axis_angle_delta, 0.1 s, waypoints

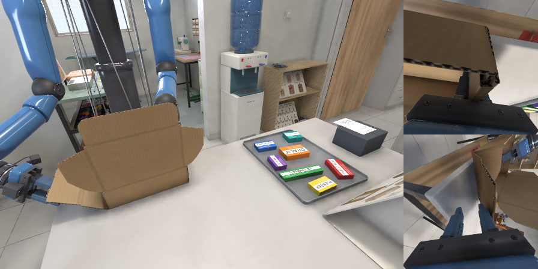R 457 -236 825, 39 77 -50, 2 54 84, 36. L 473 129 802, 47 0 -88, 2 100 1, 13. Base. Camera 990 6 1234, -80 32 -51, 40 91 -5

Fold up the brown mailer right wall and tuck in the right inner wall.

right position: 1.0 -0.2 -0.2; rotation: -0.36 -0.33 -0.87 1.5; gripper: 4.0
left position: 0.0 0.2 -0.7; rotation: 0.61 -0.79 -0.11 1.8; gripper: 0.5
base: 0.0 0.0 0.0
